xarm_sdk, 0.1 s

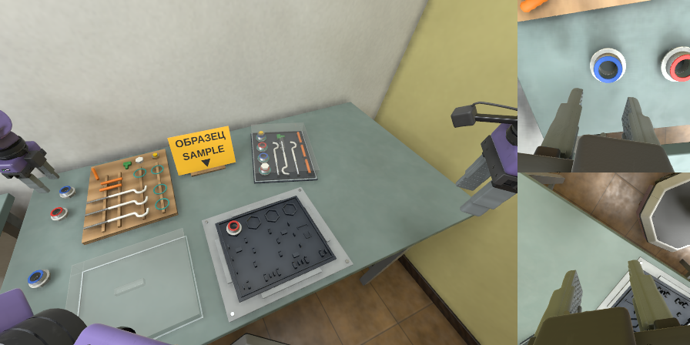R 440 -299 1110, 0 0 -100, -98 20 0, 50. L 406 729 913, 0 0 -100, -96 -27 0, 43. Base. Camera 127 17 1434, 65 15 -74, 22 -98 0
right.set_servo_cartesian([440.4, -298.9, 1110.0, 179.9, -0.1, -101.5])
right.set_gripper_position(451)
left.set_servo_cartesian([406.1, 729.1, 913.0, -179.9, 0.0, -74.1])
left.set_gripper_position(388)
base.move(0.0, 0.0, 0.0)

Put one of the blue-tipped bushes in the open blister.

right.set_servo_cartesian([440.6, -298.9, 1109.9, 179.9, -0.1, -101.5])
left.set_servo_cartesian([407.0, 726.0, 910.7, -179.9, 0.1, -74.1])
base.move(0.2, 0.0, 0.0)
